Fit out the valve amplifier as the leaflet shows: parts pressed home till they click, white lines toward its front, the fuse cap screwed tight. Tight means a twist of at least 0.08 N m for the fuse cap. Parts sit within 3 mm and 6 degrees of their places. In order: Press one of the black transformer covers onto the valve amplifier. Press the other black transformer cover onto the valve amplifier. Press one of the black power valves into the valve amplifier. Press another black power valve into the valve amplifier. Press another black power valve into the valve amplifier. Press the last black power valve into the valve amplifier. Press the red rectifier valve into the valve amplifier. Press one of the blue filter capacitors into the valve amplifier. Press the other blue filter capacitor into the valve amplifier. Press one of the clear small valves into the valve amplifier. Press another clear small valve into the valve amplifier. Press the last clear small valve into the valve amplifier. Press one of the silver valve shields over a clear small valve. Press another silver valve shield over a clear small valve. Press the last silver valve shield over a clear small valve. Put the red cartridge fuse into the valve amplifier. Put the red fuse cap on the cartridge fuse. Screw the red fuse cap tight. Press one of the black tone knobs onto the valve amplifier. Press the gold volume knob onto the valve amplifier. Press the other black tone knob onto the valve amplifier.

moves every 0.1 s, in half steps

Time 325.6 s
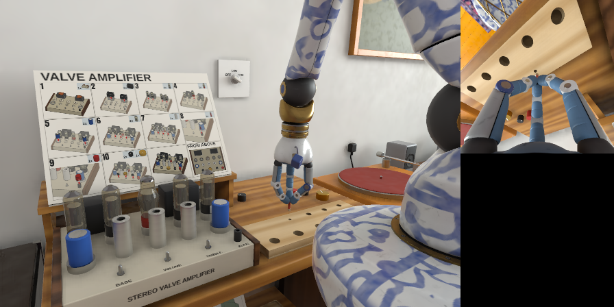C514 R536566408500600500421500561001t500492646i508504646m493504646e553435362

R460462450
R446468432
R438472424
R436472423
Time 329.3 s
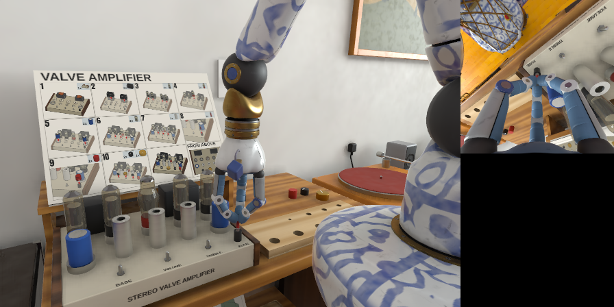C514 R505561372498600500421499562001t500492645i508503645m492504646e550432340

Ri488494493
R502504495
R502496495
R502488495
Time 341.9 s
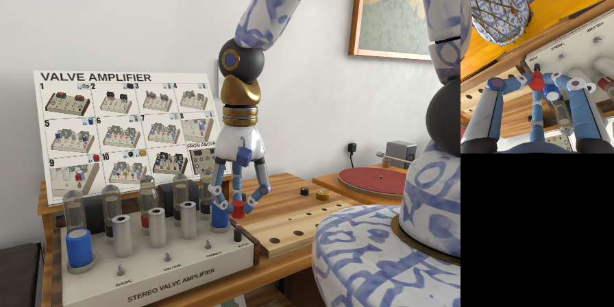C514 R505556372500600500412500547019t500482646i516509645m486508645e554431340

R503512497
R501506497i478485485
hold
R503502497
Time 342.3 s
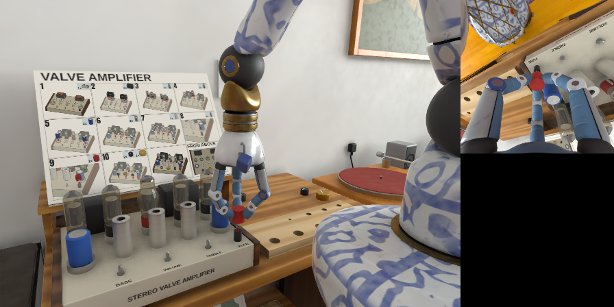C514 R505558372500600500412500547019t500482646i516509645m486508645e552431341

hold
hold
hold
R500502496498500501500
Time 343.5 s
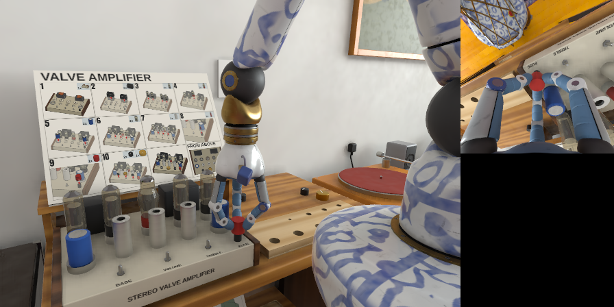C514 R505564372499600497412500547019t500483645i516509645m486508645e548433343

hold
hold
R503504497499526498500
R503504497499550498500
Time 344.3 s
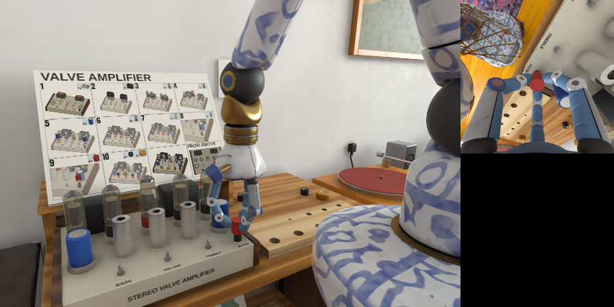C514 R505564372499600498448502585019t500483645i516508645m486508645e546434340

R502504495499536498500t500505497i494496497m506496497
Rt500499500i501500500m499500500
Rt500499500m499501500
Rt500498500i501501500m499501500
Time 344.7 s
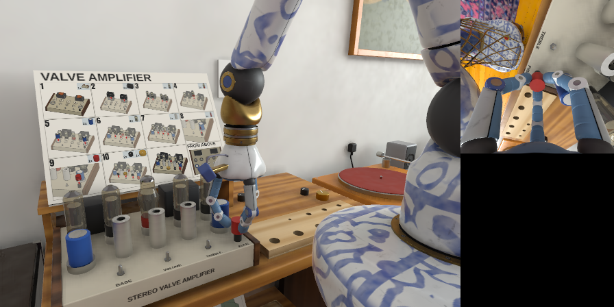C514 R505564372500600497461502592023t500481645i518510645m484510646e545434339

Rt500498500i501501500m498500500
Rm499500500
Ri501500500m499500500
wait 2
R501486497504500500500e485508500
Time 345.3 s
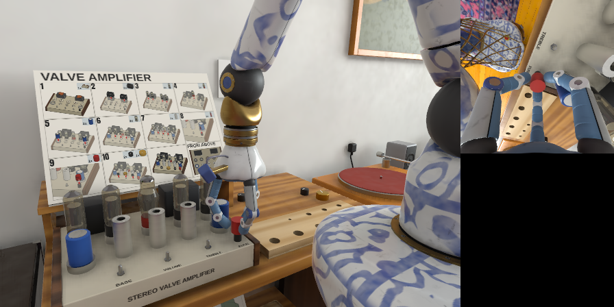C514 R505564371500600498462502592026t500479645i519510645m483511646e545434339

R501474497506500500500t500500501i500500501m500499501
R502472495t500506501i495498501m502498501
R502476495502494499500t500508501i492496501m503498501
R501486497498456501500t500504500i496498500m504498500
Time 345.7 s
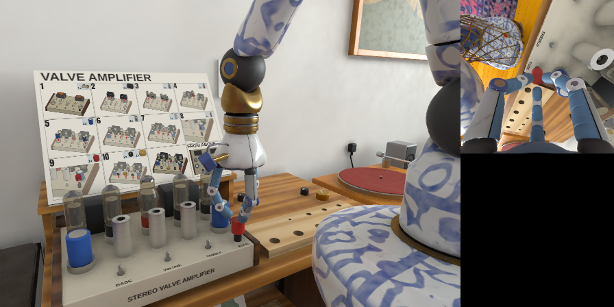C514 R505558371499600500455500589017t500485647i514508647m484509647e550432337

R501496497496416502500t500504500i496498500m505497500
R502500499498400501500t500504498i495497497m505497497
R503500497501396502500t500512494i485492491m514492491
R502500495501396502500t500501500i499499500m502499500
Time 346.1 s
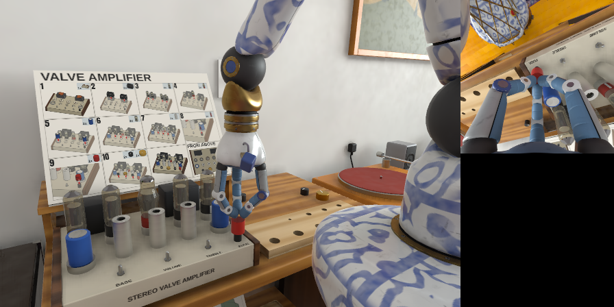C514 R505558371499600497406500534000t500492644i506504642m493504642e552431341

R501500497501396502500t500505498i494497497m507496497
R501500497501396502500t500505498i494497497m507496497
R501500497503396503500t500498501i502501501m498501501e481510523
R500500496503396503500t500495502i504503503m495503503
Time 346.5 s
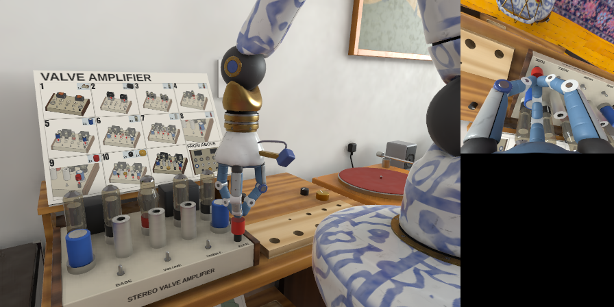C514 R505558372499600498410498456002t500491645i507504644m493504644e554431344

R502500495503396501500
R501500497501396502500
R501500497501396502500t500499501
R501500497501396502500i501500501
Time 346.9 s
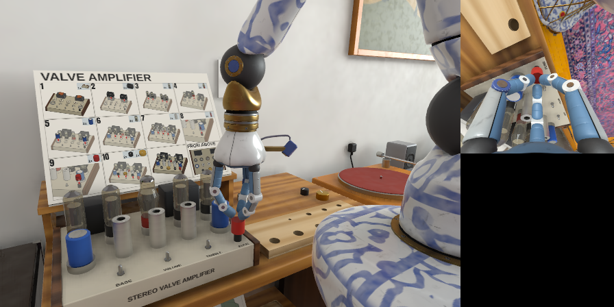C514 R505558371499600497469497405010t500487646i510506646m489506646e555431347

R500500496501394502500
R501502497503394503500
R501504497503404503500e481512527
R503510497501440502500
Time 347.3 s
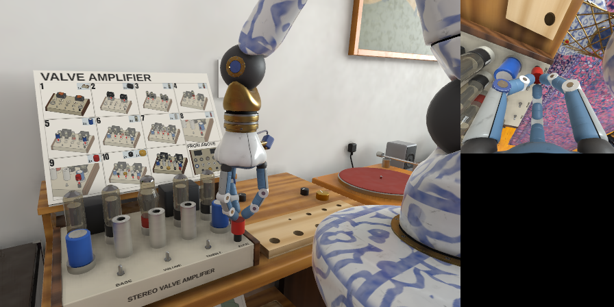C514 R505558371499600498541498409010t500487647i511506647m489506646e556431350

R500518496500486500500
R501514497500540500500
R498512496499582498500
R498512496499600498500
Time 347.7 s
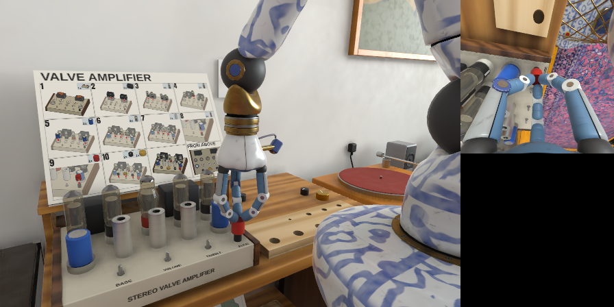C514 R505560371500600497515497401009t500487647i511505646m490507646e554432349

R499512498499604498500i500502501
R499512498499606498500m499499501
R501512497499604498500i500503502
R501512497499604498500i500503502e459516500
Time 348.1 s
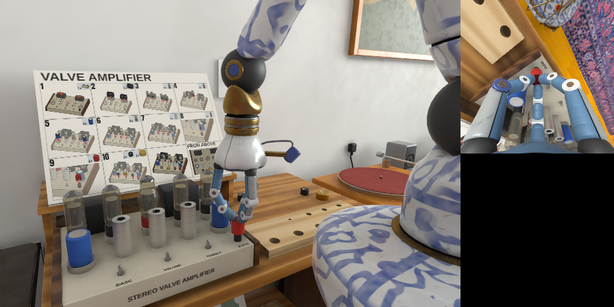C514 R505560371499600497441497419009t500487647i511505646m490507646e553432347

R501512497498604496500m498498502
R502512499498604496500
R502512499498604496500i501504502
R503512497498604496500
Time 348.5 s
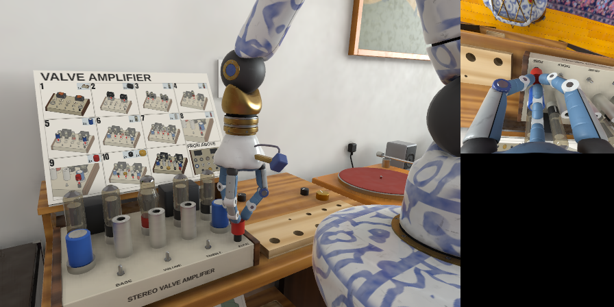C514 R505560371499600497400499493008t500487647i511505646m490506646e551432343

R505512496500604496500m497499502
R505512496500604496500i501504502m496499502
R505512496498604496500e454520493
R505512496498604496500
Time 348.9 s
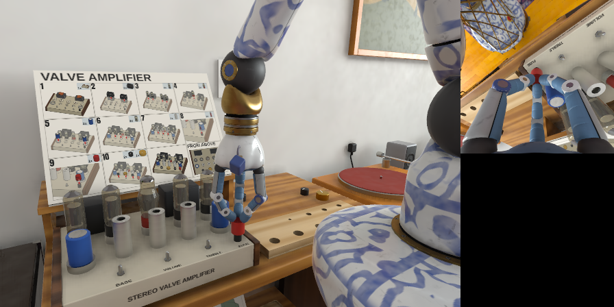C514 R505560372499600497424501565008t500487647i510507646m491505646e549432339

R504512494498604496500i502503502m495500503
R504512494498604496500
R504512494498604496500i503503502m495501503
R504514494498604496500m494501503
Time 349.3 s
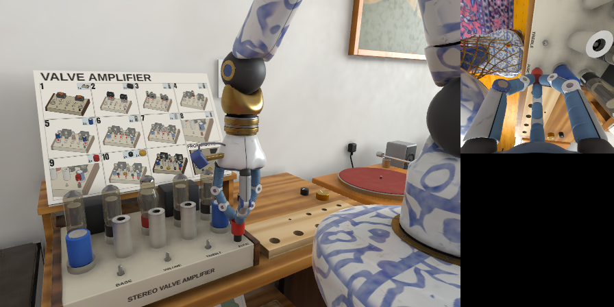C514 R505560372498600497491503600008t500487647i510507646m491505646e548433335

R504514494498604496500e445528482
R504514494498604496500i503503502
R502514495498604496500m493502504
R502512495498604496500i504503503
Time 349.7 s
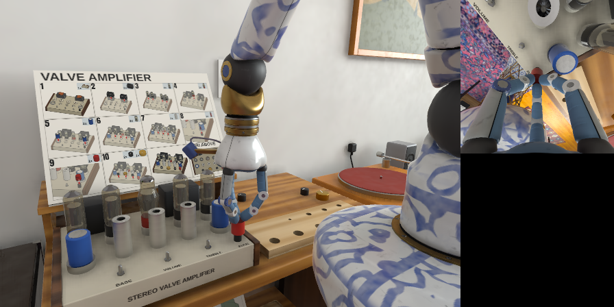C514 R505560372499600497564503577008t500487647i510506646m491505646e544435329

R502512495498604496500m492503504
R501514493498602496500
R501512493499596498500e443538478
R502502495499560498500i505504504m491504504
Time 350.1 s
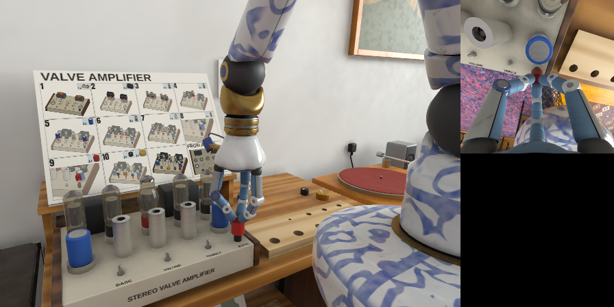C514 R505560372499600497597501522008t500487647i510506646m490505646e540438322

R502492495500522500500
R502490495m492504504
Rm500501500
Ri498498499m505499498
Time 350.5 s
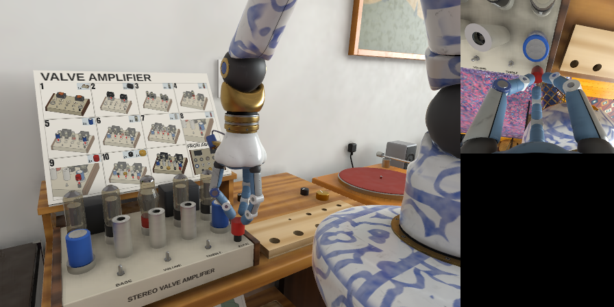C514 R505558371499600497599501513017t500487647i515510649m483509649e541438320

Ri497497498m506498497
hold
Ri498498498
R503498497502494499500
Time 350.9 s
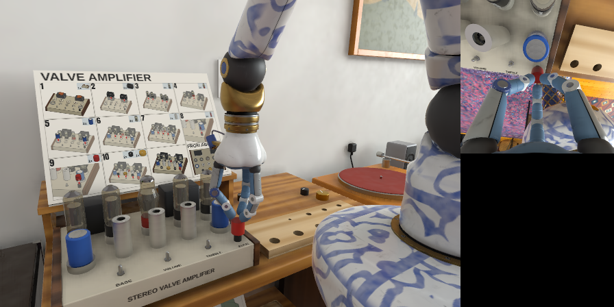C514 R505558371499600497599501513011t500487647i511506647m488507647e541438320

R501498497502458499500
R498496496501418502500
R500496496502400504500
R502496495502398504500
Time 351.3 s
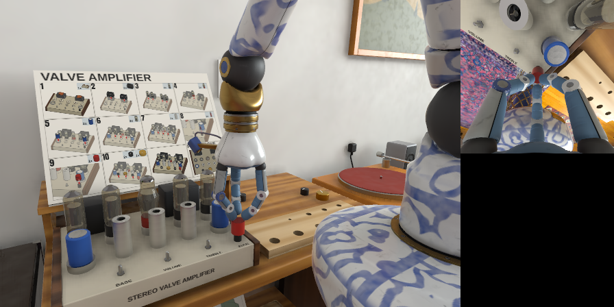C514 R505558371499600497573502568010t500487647i511506646m488507647e544435326

R501498497501398502500
R501498497501398502500
R501498497502400504500e483506531
R503498497502400504500
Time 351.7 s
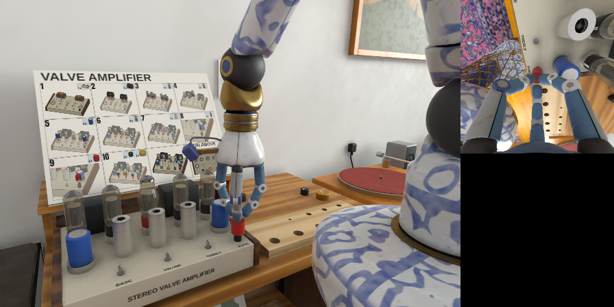C514 R505558371499600497514503599010t500487647i511506646m488507647e547433332

R502500495503398501500
R501500497503398501500
R501498497501398502500
R503498497501398502500
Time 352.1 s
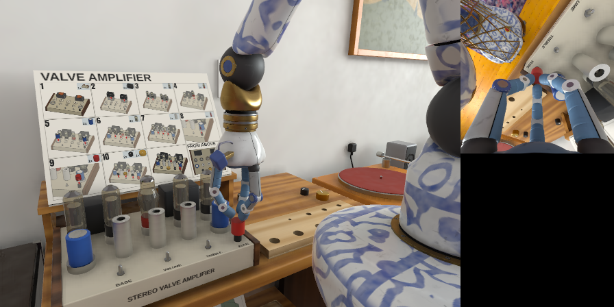C514 R505558371499600497432502573010t500487647i511506646m488507647e550432337

R503500497501398502500
R500500496501398502500
R500500496502400504500
R501500497502400504500e479510524
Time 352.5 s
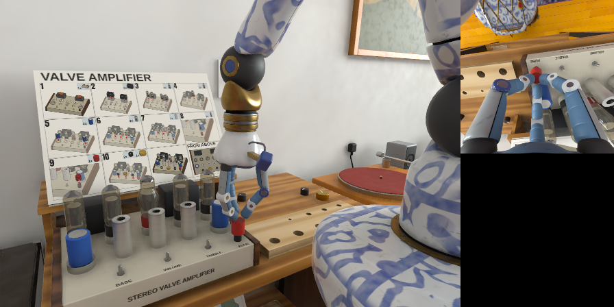C514 R505558371499600497401499514010t500487647i511506646m488507647e552431341

R501500497503398501500
R500500496503398501500
R503500497501398502500
R503500497501398502500
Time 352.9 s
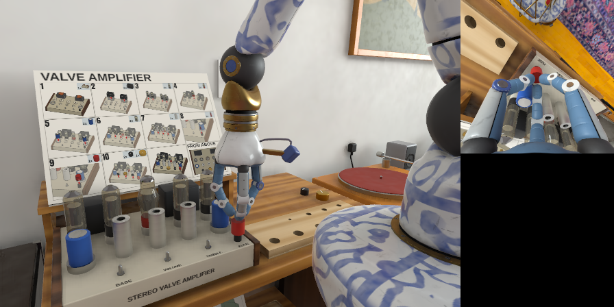C514 R505558371500600497426498433010t500487647i511506646m488507647e553431344

R501500497503398503500
R500500496503398503500
R500500496501398502500
R501502497501406502500
